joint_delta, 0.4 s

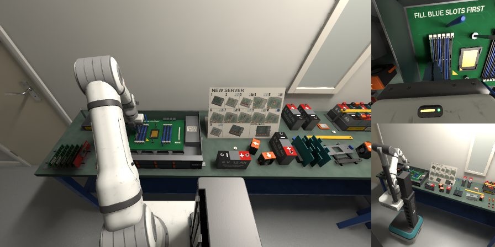R joints 74 44 98 0 38 16, 215 -544 41, 0 0 -100, -100 1 0, 3. Torso joints 554. Base. Head -90 46. Camera -76 69 737, 0 -70 -72, -100 0 0

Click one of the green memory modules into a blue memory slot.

R500498499500503500515 B500500500
